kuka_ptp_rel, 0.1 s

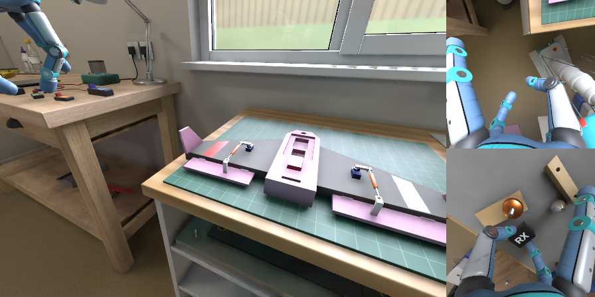R joints 88 126 -128 113 -86 52 -69, 191 -612 31, -1 0 -100, -41 -91 0, 25, tips 0 -19 123, 96 0 108, 0 20 123, -95 0 110. L joints 116 72 -108 119 -69 70 -16, 398 253 196, 0 0 -100, 24 -97 0, 26, tips 0 20 123, 96 0 108, 0 -19 123, -93 0 111. Torso joints 412. Base. Head 2 28. Camera 168 4 232, 89 4 -46, 4 -100 0

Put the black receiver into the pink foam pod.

R: GRIP(8.8)
R: SET_index({index_x -1.3, index_y 0.0, index_z 1.2})
R: SET_middle({middle_x 0.0, middle_y -0.5, middle_z -1.2})
L: GRIP(25.6)
